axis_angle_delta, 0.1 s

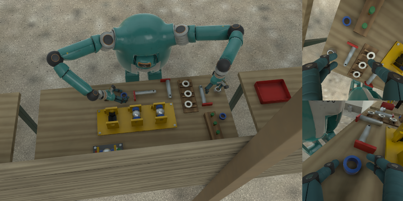R 294 -168 22, -26 77 -58, 89 43 17, 66, tips 0 -42 145, 12 41 147, -12 41 146. L 416 375 202, -1 -1 -100, 40 -92 0, 73, tips 0 46 145, 12 -45 147, -12 -45 147. Base. Camera 1209 -130 1558, -48 8 -87, 12 99 2

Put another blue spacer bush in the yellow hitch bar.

right position: 0.0 0.0 0.0; gripper: 4.8; thumb: 0.0 1.3 0.1; index: 0.0 0.0 0.0; middle: 0.0 -1.0 0.1
left position: 0.0 0.0 0.0; gripper: 7.4; thumb: 0.0 0.1 0.0; index: 0.0 0.0 0.0; middle: 0.0 -0.1 0.0
base: 0.0 0.0 0.0
